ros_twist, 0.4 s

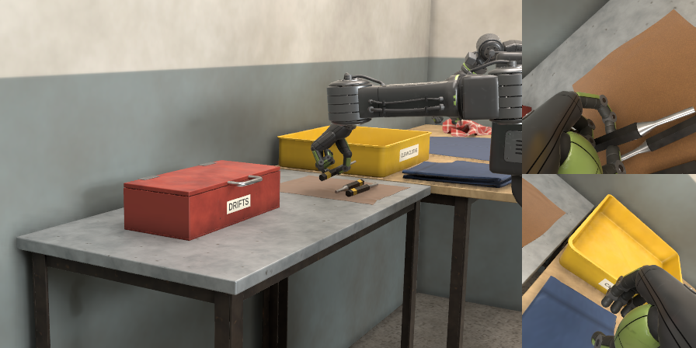R 375 -407 165, 0 0 -100, 100 0 0, 32, tips 15 23 124, 21 70 126, 4 70 125, -12 71 122, -27 73 109. L 527 -36 41, -21 1 -98, -97 -12 20, 3, tips 21 -33 106, 26 -57 107, 7 -45 62, -10 -43 56, -22 -42 51. Base. Camera -322 1653 383, 52 -83 -18, -85 -53 1

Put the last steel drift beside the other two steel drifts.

right_twist: {linear: {x: 0.000, y: 0.000, z: 0.000}, angular: {x: 0.00, y: 0.00, z: 0.00}}
right_gripper: {position: 0.032}
right_thumb: {thumb_x: 0.000, thumb_y: 0.000, thumb_z: 0.000}
right_index: {index_x: 0.000, index_y: 0.000, index_z: 0.000}
right_middle: {middle_x: 0.000, middle_y: 0.000, middle_z: 0.000}
right_ring: {ring_x: 0.000, ring_y: 0.000, ring_z: 0.000}
right_little: {little_x: 0.000, little_y: 0.000, little_z: 0.000}
left_twist: {linear: {x: 0.025, y: -0.081, z: -0.106}, angular: {x: -0.01, y: 0.04, z: 0.04}}
left_gripper: {position: 0.000}
left_thumb: {thumb_x: 0.000, thumb_y: 0.000, thumb_z: 0.000}
left_index: {index_x: 0.001, index_y: 0.004, index_z: -0.004}
left_middle: {middle_x: 0.000, middle_y: 0.000, middle_z: 0.000}
left_ring: {ring_x: 0.000, ring_y: 0.000, ring_z: 0.000}
left_little: {little_x: 0.000, little_y: 0.000, little_z: 0.000}
cmd_vel: {linear: {x: 0.000, y: 0.000}, angular: {z: 0.000}}
